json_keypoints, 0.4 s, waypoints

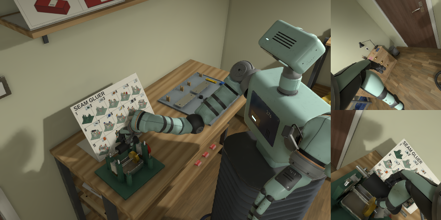R 583 -180 174, 0 0 -100, 57 -82 0, 33, tips 13 16 104, 18 61 105, 4 62 105. L 318 392 475, 0 0 -100, -94 -34 0, 81, tips 13 10 103, 18 -89 104, 3 -90 105. Base. Camera 608 659 992, -18 -77 -61, -97 23 0
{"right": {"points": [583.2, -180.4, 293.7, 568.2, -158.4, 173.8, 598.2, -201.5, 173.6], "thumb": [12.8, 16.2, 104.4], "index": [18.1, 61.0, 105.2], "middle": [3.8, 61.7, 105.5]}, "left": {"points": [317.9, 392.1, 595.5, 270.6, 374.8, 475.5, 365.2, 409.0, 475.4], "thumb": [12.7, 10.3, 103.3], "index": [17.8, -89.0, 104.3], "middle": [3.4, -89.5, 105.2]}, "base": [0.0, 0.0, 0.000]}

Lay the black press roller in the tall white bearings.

{"right": {"points": [583.3, -179.6, 265.6, 571.3, -164.4, 145.7, 592.6, -195.7, 145.6], "thumb": [14.7, 38.3, 98.3], "index": [17.4, 46.6, 101.5], "middle": [3.9, 53.3, 103.1]}, "left": {"points": [317.8, 392.2, 595.5, 270.5, 374.9, 475.5, 365.1, 409.1, 475.5]}}
